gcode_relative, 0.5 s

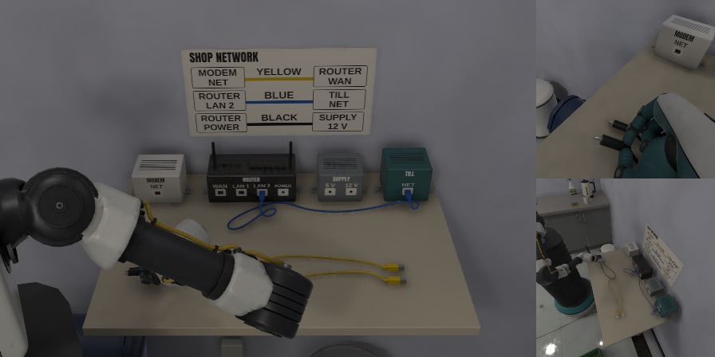R 315 -317 24, 10 46 -88, 97 -22 0, 0, tips 16 37 106, 19 54 108, 7 44 63, -10 41 57, -22 41 52. Base. Camera -705 -173 994, 74 -32 -59, -41 -91 -2

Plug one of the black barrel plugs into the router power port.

G91 G1 X25.8 Y-13.1 Z28.6 A-1.4 B2.3 C-2.5 S0.0
M100 (ring) -0.1 1.1 -1.0
M100 (little) -0.4 1.2 -0.8
